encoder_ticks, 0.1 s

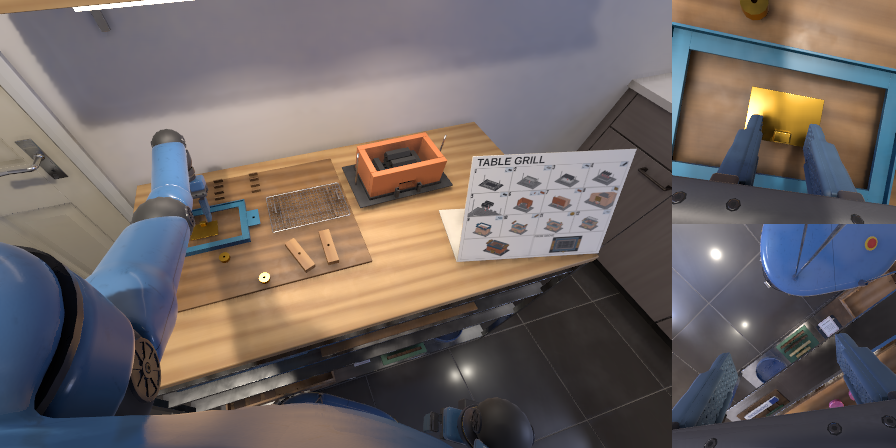R joints -1 -44 143 0 -99 1, 175 -214 870, 0 0 -100, 0 100 0, 94. L joints 35 54 32 -2 -108 -5, 523 533 918, -33 -19 -93, -50 86 0, 41. Torso joints 703. Base. Camera 101 17 1620, 57 14 -81, 24 -97 0
2039,1548,3674,2050,921,2056,94,2445,2662,2415,2026,816,1993,41,703,0,0,2048

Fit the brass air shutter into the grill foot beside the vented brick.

2039,1549,3674,2050,921,2057,94,2445,2668,2389,2026,835,1994,41,703,0,0,2048
